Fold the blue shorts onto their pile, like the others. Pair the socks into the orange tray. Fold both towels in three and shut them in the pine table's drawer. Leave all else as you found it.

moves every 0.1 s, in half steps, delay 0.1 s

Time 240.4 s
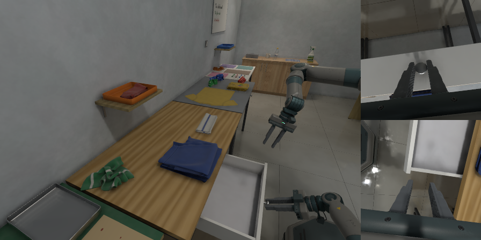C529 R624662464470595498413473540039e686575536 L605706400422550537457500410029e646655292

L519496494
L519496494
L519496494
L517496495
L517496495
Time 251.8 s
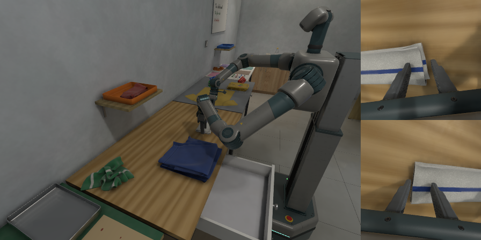C529 R562679592491597477464476410048e634578647 L540679533509597522464524410049e562631439

hold
hold
hold
hold
R501500499
R501502499 L501502499
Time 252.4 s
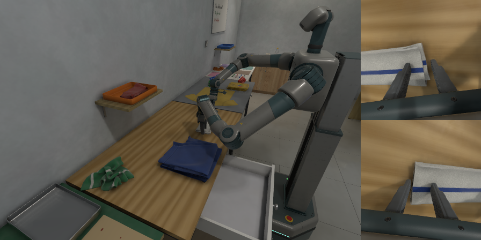C529 R562680592491597477464476410048e634577647 L540680533509597522464524410049e562631439

R501506499 L503504500
R503508500 L503506500
R503508500 L503506500
R503508500 L501506499
R500506500 L501508499
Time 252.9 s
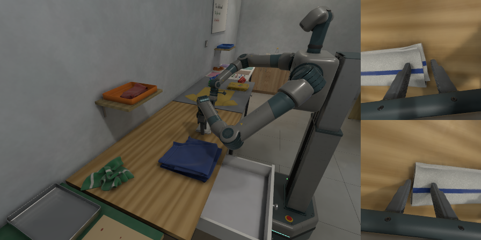C529 R562682592491597477464476410048e634579646 L540681533509597522464524410049e563631439

R501508499 L501508499
R501508499 L501508499
hold
hold
R501508499500500500500
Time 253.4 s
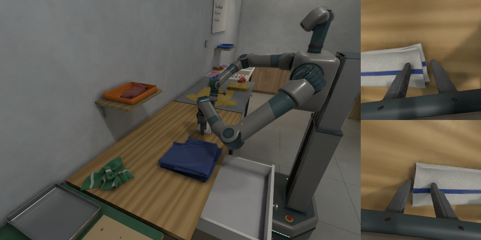C529 R562682592491597478464476410047e634579646 L540682533508597522464524410048e563631439

hold
hold
hold
R500506497499500501491 L501506501501500499492
R500506494 L504506504
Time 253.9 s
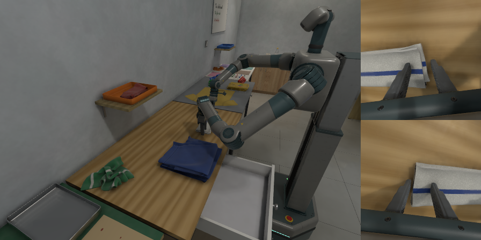C529 R562682592491597478464477410038e633579646 L540682533508597522464523410041e563631439

R498502491499500501490 L506504510501500499489
R496504487 L508502512
R496502487500500500490 L508500512500500500490
R498502486 L508502512
R499504487500500500490 L506504510500500500490
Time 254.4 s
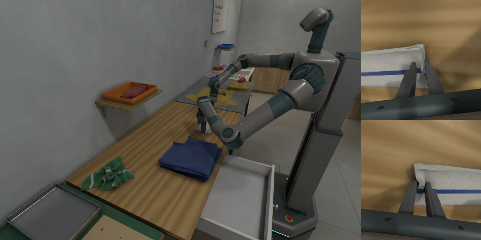C529 R561682590491597478464476410013e632579645 L541682535509597522464524410012e563632441

R499504487 L508504512
R499506487500500500494 L506506510500500500494
R499506487500500500494 L508504512500500500494
R498506489500500500494 L506506510
R500506492500500500494
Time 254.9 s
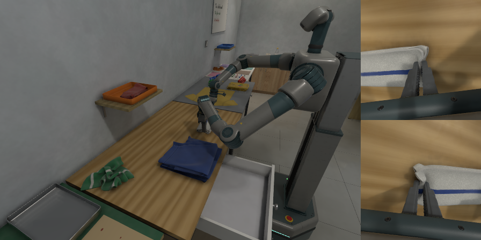C529 R560682588491597478464476410011e631579644 L542682537509597523464524410007e563632443

R500506494500500500495
hold
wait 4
R504496499497500500500 L503498500503502497500
R503486500493500501500 L501488499506502498500
R503468500489500502500 L500472497510500496500
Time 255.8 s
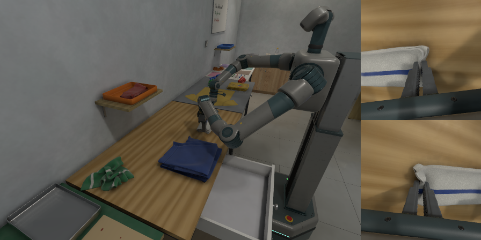C529 R560682588490597477464475410011e632579645 L542681537509597523464525410007e563632442

R504454502486500505500 L502458496513500496500
R504442502486500505500 L502446496514500495500
R507438502486500505500 L503440497513502494490
R508438500487500504500 L502440496512502495500
R508440500490500504500 L502440496510502496500
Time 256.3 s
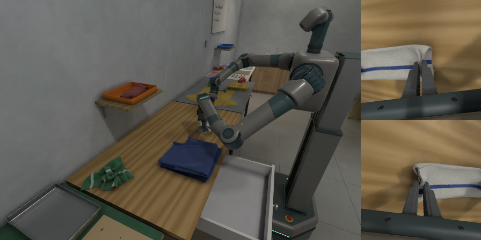C529 R561672588488594468465466413011e638577650 L542672537513594531465534413005e562630438

R513442496491502502500 L503442495510504496500
R516442494493504504500 L504442496507504496500
R520444493494506502500 L506444495506506498500
R523446493496506501500e523470517 L506446495504506496500
R522454491496506501500 L506454495503506497500
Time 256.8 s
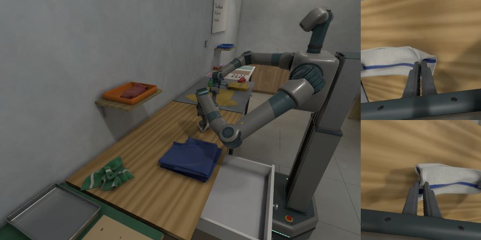C529 R563660588484592464464460415011e644572654 L542661536515592536463539416005e560626436

R517464493497504500500 L506464495
R512478495 L506476498
hold
hold
L500498500501502501500
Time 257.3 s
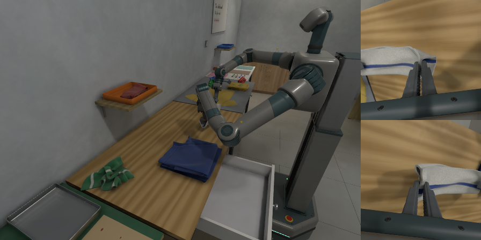C529 R566655587484591463462459417011e646569655 L543655535517591536462540417005e558625436

R501498499
hold
hold
R509494495 L507494496
R515488492 L515490492
R525482489500502500500 L525482489
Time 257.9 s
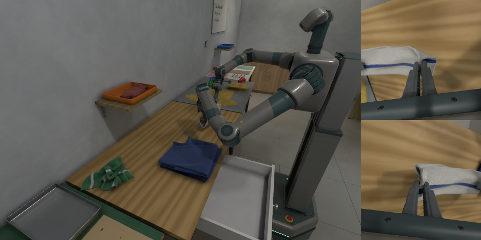C529 R567654586484591463462459417011e647568656 L544654535517591537461540417005e558625436

R533476486 L532476485
R538474482500502500500 L536474484501502499500
R539472481 L538472482
R539472481 L541472483
R539472481500502500500 L538472482
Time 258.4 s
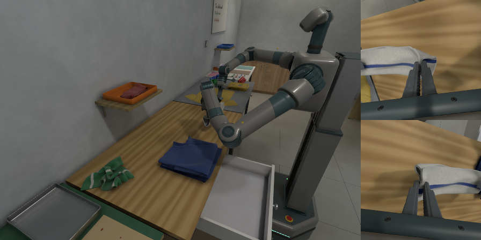C529 R574649583483591463461459417011e650565658 L550649532517591537461541418005e559624432

R539472481 L538472482
R539474481e514482506 L538474482
R535476485e514484506 L534476484
R528482489e510484505 L526482487
R517488493e505490503
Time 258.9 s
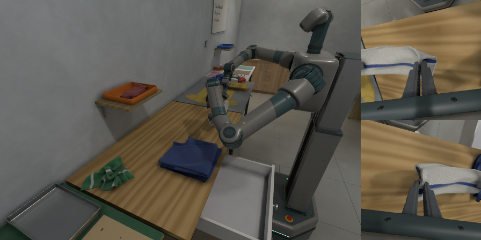C529 R581645580482591463461459418011e654562659 L557645529517591537461541418005e559623430

Re501494501 L509494498
L504498499500502500500
hold
hold
hold
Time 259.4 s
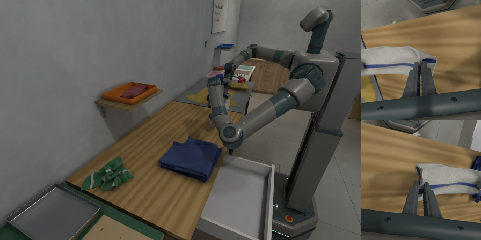C529 R582644579483591463461459418011e654561659 L558644528518591537460541418005e559623430

B500501500
B498506500
B495513500
B492521500
B489528500
R500498494503502500500 B486535500
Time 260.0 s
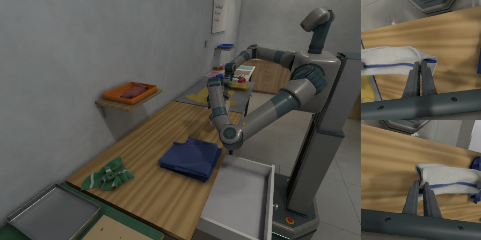C529 R581644573483591463461459418011e653561651 L557644522518591536460540418005e558623421

B484542500
B482548501
R502498496500500500500 B480553501
B478558500
B476562500
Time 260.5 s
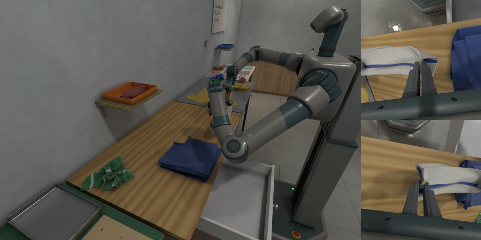C529 R578644543482591463460459418011e650561623 L554644492518591537461541418005e555623393

B475564501
B475566501
B474568500
B474568500
B474567501
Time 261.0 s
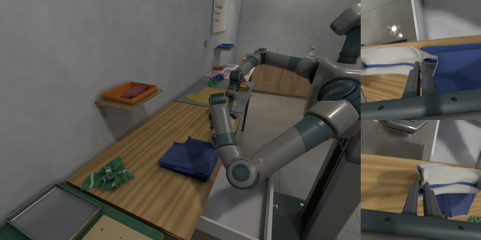C529 R575644504483591463461459418011e647561585 L551644454518591537461541418005e552623355

B475565501
B476563500
B478560500
B479555501
B481550501
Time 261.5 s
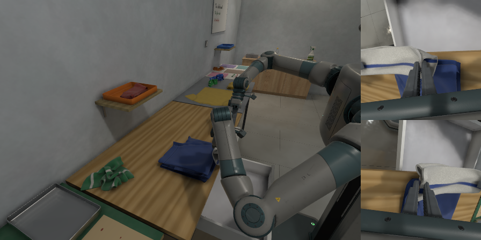C529 R571644472483591464461460417011e643561550 L548644421517591537461541418005e549623320

B483545500
B485539500
B488531500
B491524500
B494517500
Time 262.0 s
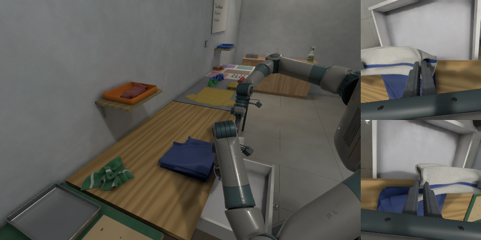C529 R569644449483592464461460417011e641561529 L546644398517591537461541418005e547623299

B496509500
hold
hold
hold
hold
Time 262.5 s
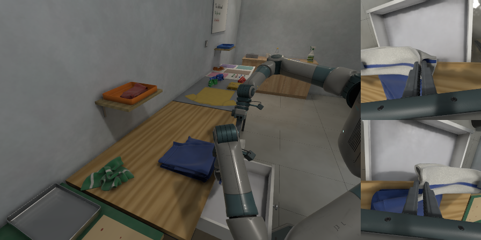C529 R569644446483591463461459417011e641561527 L546644395517591537461541418005e547623297

hold
R506508498 L506508498
R510522499501500501500 L510522499501500501500
R517540498501500504500 L516540499503500503500
R520552498 L518552500502500506500
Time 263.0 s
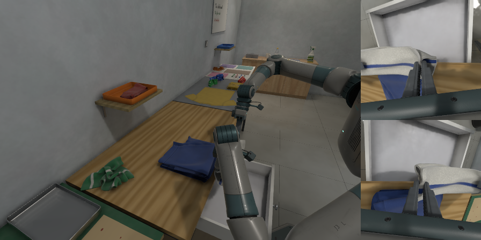C529 R570646446482591464461460417011e642562527 L547646395517591537461541418005e549624296

R523562498501500504500 L520560498
R521566500501502504500 L520564498502500506500
R520568498502502506500e501538499 L519566497
R517566498 L517568498504502504500
R514566498503500503500 L514568498
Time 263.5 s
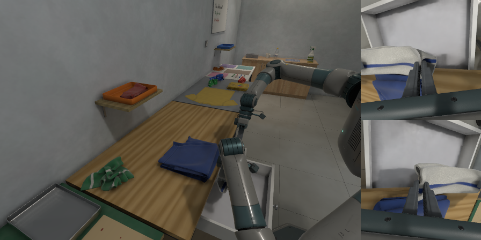C529 R574659446479591465462459417011e643570528 L550659395514591538460541418005e555631291

R511568501 L510568499
R508570500501500501500 L507568499
R506570500 L504568499500500503500
R503568500 L503570500
R501568501503500500500 L501568501
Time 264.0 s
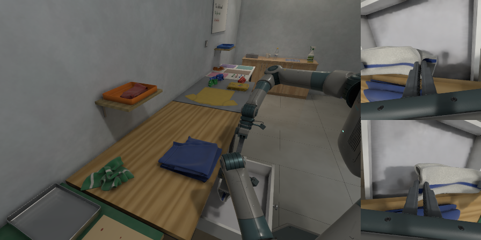C529 R576676446478591465462459417011e643580527 L552676395513591539459541419005e561636289

R500568500e485538486 L501568501499500501500
R500568500e483538483 L500570500497500503500
R500570500504502499500e483538483 L500570500
R501570501e484540482 L500568500497500503500
R500568500504500499500 L500568500497500503500
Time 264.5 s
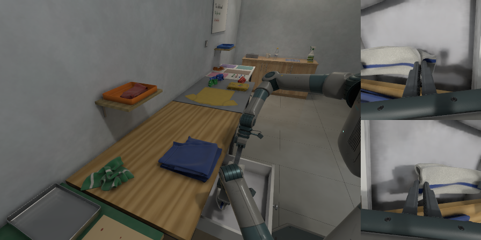C529 R575689446479592467462461416011e640588524 L551689395513592538458539418005e566641289

R500568503504500499500 L499568499496500501500
R497570503504500496500 L497568500494500502500
R496568504 L496566501493500501500
R494558505504502496500 L494556502
R496544504 L493542501496500501500
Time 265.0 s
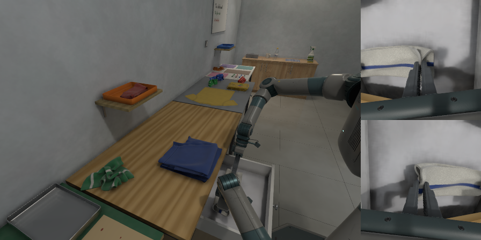C529 R575704447481593469461464415011e636596519 L551704396512593534458536417005e569645292

R499524501 L497526500
R500510500501500499500
hold
hold
hold
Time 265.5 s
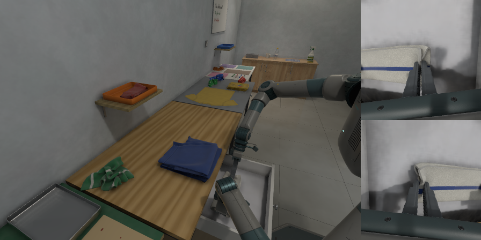C529 R574708447482594471460466415011e635598518 L550708396512594533458535416005e569645293

R501498499504500499509 L500498500494500502510
R503496500510500496517 L499496499490500504521
R503494503517500493500 L499496496483500507500
R504494507523500490507 L496494490477498510507
R506494513525502489500 L494494484474498513500
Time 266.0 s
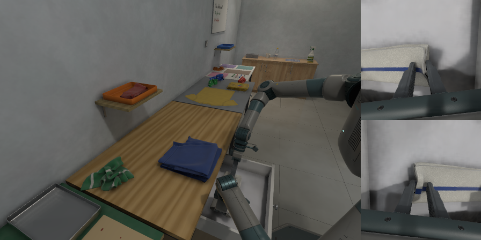C529 R574708448485596476460472413035e631597516 L550708396509596527458528414033e568645296

R510496515525502489500 L493494480474498513500
R509496516519502491500 L494496484481500509500
R508498512512500495500 L496498487488500505500
R514500525512500495500 L489498475490500504500
R522498540513500494500e494482502 L484498458487500506500
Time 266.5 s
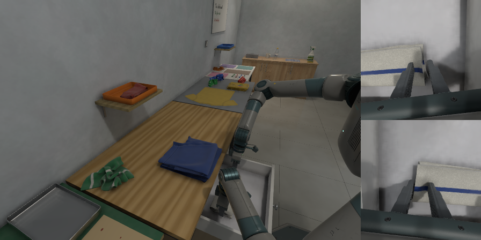C529 R575707451491599490458487410035e626595513 L548707392502599513457513411033e565644300

R525484540516500494500e493474504 L485486457485500508500
R521468530516500494500 L492470464484500509503
R518450511514500495500 L501452480488500508500
R514440501 L509438489491498505500
R513432494507500499500 L512432495496498504500
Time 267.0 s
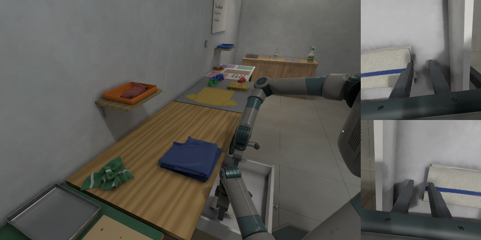C529 R579702456495600500457498410035e625588515 L546703386497600504457502410036e562642300

R512430492 L514430498497500503500
R511430488 L514430498e468470507
R511430488501500499503 L514430498499500501503e457456503
R511430488 L513430496499500499500e449446503
R509430486500500497500 L511430498e447442504
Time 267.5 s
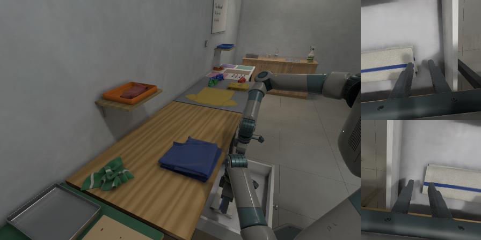C529 R581688455495600502457500410038e625580516 L549688385495600502457500410039e556635300

R509430486499500496500 L511428498499500496500e449440506
R507430483 L513428499498500494500e449436508
R508430485498500494500 L513430499498500494500e451434509
R508432485498500494500 L511432498498500494500e454434509
R505440485 L511442498498500494500e461442508
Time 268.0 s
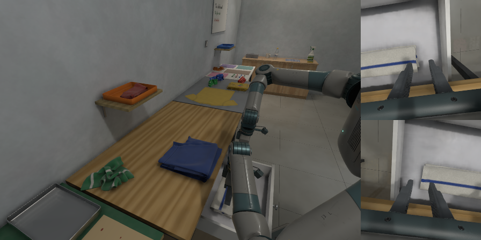C529 R583674452498600501457500410038e624570517 L551674385497600501457500410039e546622301

R505454488499500496500 L509452498e470454508
R503472492 L507470499e481470506
hold
R501494499 L503494500499500499500
hold
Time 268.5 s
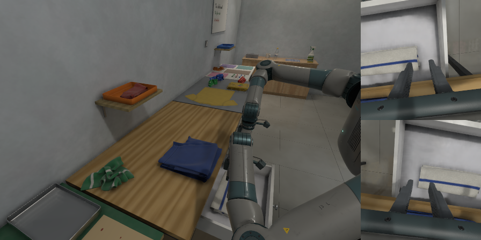C529 R583667450500600501457501410038e624567517 L552666385499600500457500410039e542616302

hold
hold
R493484501500500503503 L495486510501500501503e488480508
R481468506500500503506 L490470522503500503504e475458517
R464446511501500507500 L478446541505500506500e460430533
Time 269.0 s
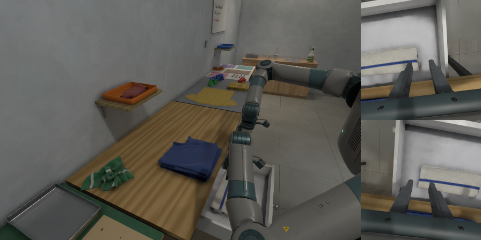C529 R583665450499600501457500410044e624565517 L551665385500600500457500410043e540613303

R450434516502502509500 L469432555505500509500e456422547
R438428521504500510500 L458426564505500509500e456410556
R429428523505500509500 L451428568505500509500e463416557
R421436525504500507500 L442436570505500509500
R416444526504500507500 L436444573504500507503
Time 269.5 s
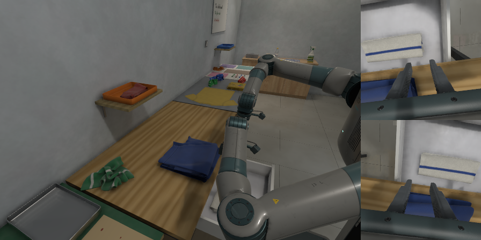C529 R569651455493600503457500410044e623556516 L542651399493600503457500410043e532597314

R411452529504500507500 L429452571504500507500
R406458533504500507500e476482479 L425458572504500507500
R405466534502500506500e473484476 L421466571504500507500
R405472534502500506500 L420472566
R419480529 L429480555502500506500
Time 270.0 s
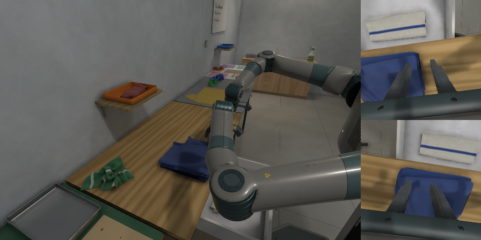C529 R551643461490599505457500410044e619552512 L528644413490599505457500410046e530590327

R435486523501500504500 L444486542
R462492515 L466494525
L485496510
R496498501
hold
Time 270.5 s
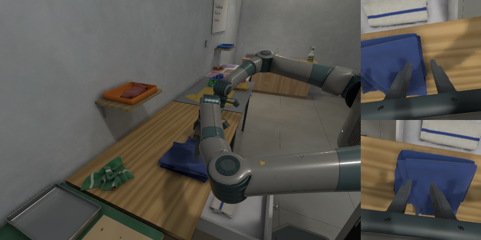C529 R541641465488599505457499410044e616553510 L519642420488599506457500410046e530588332

L501498499
hold
B502502500
B506508500
B513517500
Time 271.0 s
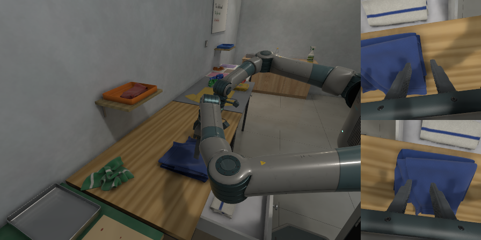C529 R539641464487599505457499410044e614553509 L517641419487599506457500410046e528588331

B520526501
B526534501
B531541501
B535547501
B538551501
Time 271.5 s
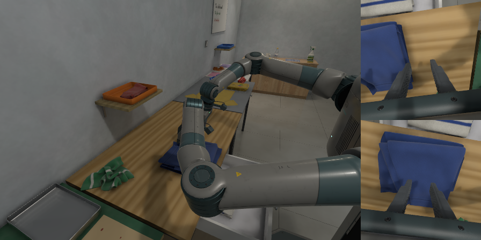C529 R518642453488599505457499410044e593553498 L496642408488599506457500410046e507588320

B540553501
B541554501
B540553501
B539551501
B536548502
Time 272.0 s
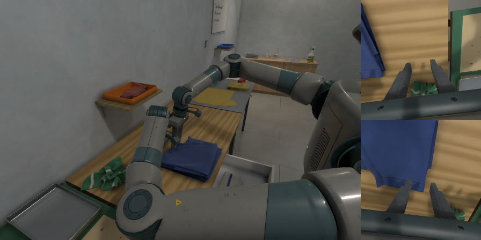C529 R486642436488599505457500409044e561553482 L464642391488599506458500409046e476588303

B532543501
B527536501
B521528501
B515519501
B508510500
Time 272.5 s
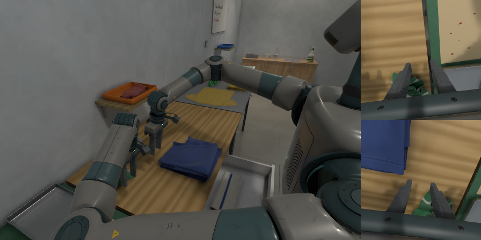C529 R466642425488599505458500409044e541552471 L444642380488599506458500409046e457588292

hold
hold
hold
hold
hold
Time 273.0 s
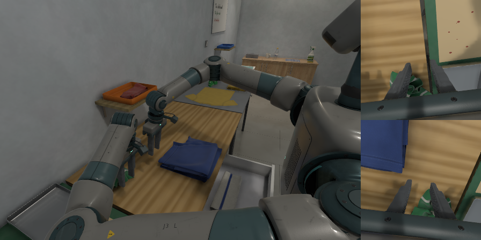C529 R466641425488599505458499409044e540553471 L444641380487599506458500409046e456588292

hold
hold
hold
R500498500499508499500 L500494494501506504500
R497500500499516499500 L498490486504514507500
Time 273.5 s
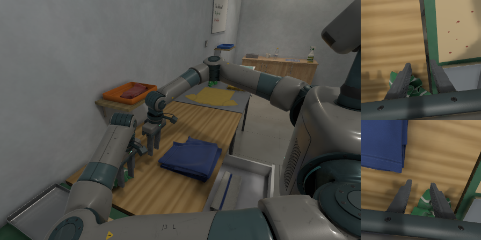C529 R465641425488599505456499410044e540553470 L444641380487599506456500410046e456588292

R493502501497528497500 L494482476506522513500
R491502502496536496500 L490476468509530516503
R490502504493542495500 L491474465512534519500
R488504505493544495500 L491474465513536518500
R487506506492544497500 L493474466515536516500
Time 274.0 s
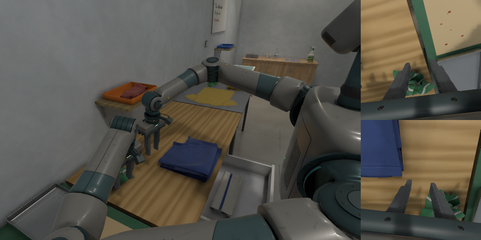C529 R463642426492600504436498423044e538554469 L442637374478596516440500420049e455587279

R487508506493544498500 L495472470515536516500
R485508508493544498500 L496472471515536516500
R484510506493546498500 L497472473516536515500
R484510506493546498500 L499472474518534514500
R483510507493546498500 L500474479516534512500
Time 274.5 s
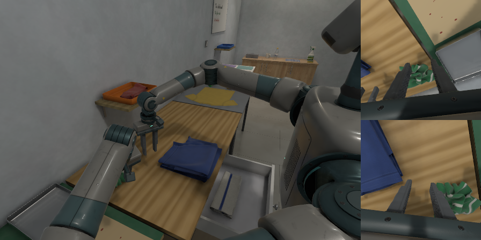C529 R459645428495600501415496448044e536557467 L441632368474591533421500438049e457587262

R483512507493544501500 L502474485518532511500
R483512507493544501500 L505472488518532511500
R481514506493544501500e492512491 L506472489516530509500
R480512505493544501500 L508474491515528508500
R476514503494544502500 L508474491515526508500
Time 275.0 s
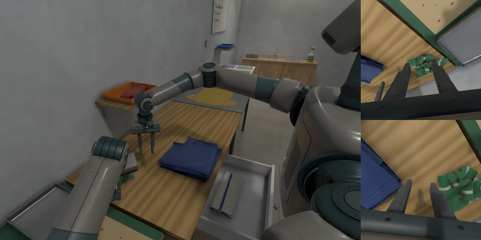C529 R455648429495600497402494481044e534559466 L441626365478584550409500459049e461587249

R473514500493546504500 L510476491515526505500
R473516497493546504500 L510476491515526505500
R472516496493546504500 L512476492515524505500
R471518494494544505500 L512476492515524505500e516494464
R468520494494544505500 L512476492514524504500
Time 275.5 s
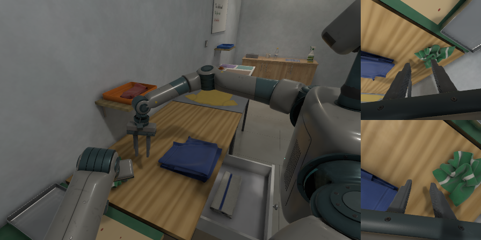C529 R448652428491599494401492515044e532563463 L443622363485577562403500476049e465587239

R468522494495544507500 L512474492515524502500
R468524494495546507500 L513474491515524502500
R468526491495544507500 L512474492515524502500
R467528490495544507500 L512474492517526501500
R465532491497544505500 L512474495517528501500
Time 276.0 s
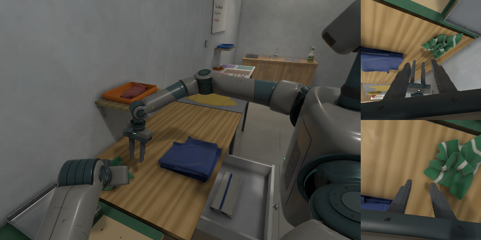C529 R442657427486599495410489543044e529567460 L445618361495570571400500492049e468586232

R465536491497546505500 L512472495520530501500
R468542491498544504500 L510470496521534500500
R471546494498542504500 L509470498523536498500
R475550496500536503500 L507468499524538497500
R480556499500530503500 L506470500526538496500
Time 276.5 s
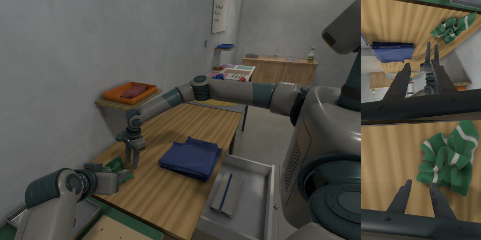C529 R434666425482598498428488568044e524573453 L446612360514559580401500517049e470589230

R485564498501524501500 L504470502526538493500
R487568498501520501500 L503472500526536493500
R490562498501516501500 L501476501522532494500
R494548500501512501500 L504482502517526495500
R499528501 L504486502510516496500
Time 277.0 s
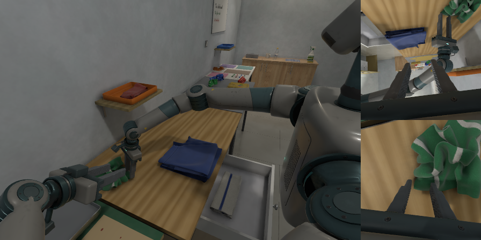C529 R431679425482598501439488578044e520582446 L446607360536544582409500540049e469596236

hold
hold
hold
hold
hold
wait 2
